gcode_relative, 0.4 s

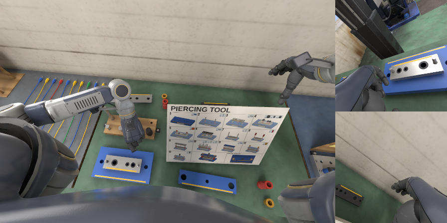R 433 -300 325, 0 0 -100, 100 0 0, 96, tips 15 -12 123, 21 106 124, 4 106 125, -13 107 122, -28 104 102. L 255 182 92, -3 3 -100, 89 45 -1, 32, tips 16 -14 111, 15 -79 110, 6 -43 75, -10 -40 66, -21 -39 60. Base. Head 8 62. Camera 97 8 694, 46 7 -88, 14 -99 0

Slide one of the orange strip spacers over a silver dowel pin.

T2 G91 G1 X108.7 Y2.9 Z0.1 A4.3 B2.4 C23.4 S25.7
T2 M100 (thumb) -0.7 -0.8 1.4
T2 M100 (index) 0.6 4.1 -2.0
T2 M100 (middle) 0.2 0.0 -1.4
T2 M100 (ring) 0.0 -1.2 -0.1
T2 M100 (little) 1.1 0.2 -0.3
